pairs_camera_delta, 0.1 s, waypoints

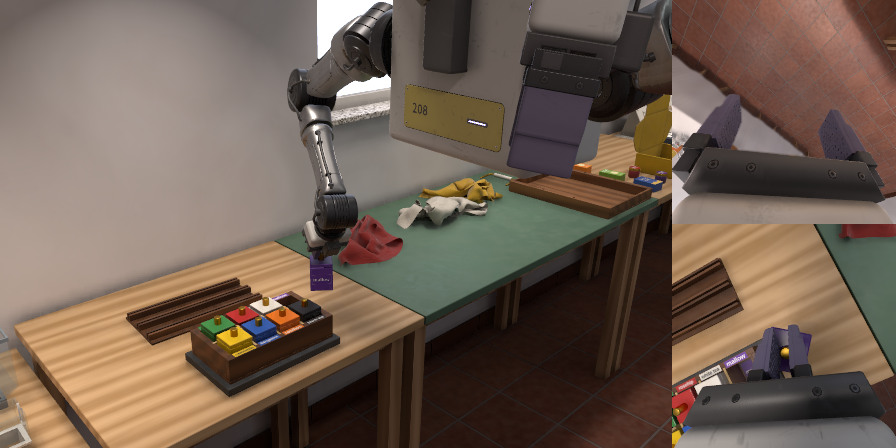R -38 59 1499, -23 49 84, 92 -15 35, 14. L 142 -56 447, -16 95 28, 26 -24 94, 94. Camera 785, 0 -93 -37

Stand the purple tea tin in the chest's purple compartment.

R: position x=-9 y=-4 z=-12 rotation rx=-0.1 ry=-4.8 rz=-1.8 grip=-14 | L: position x=-1 y=+0 z=+0 rotation rx=+0.0 ry=-0.3 rz=-0.1
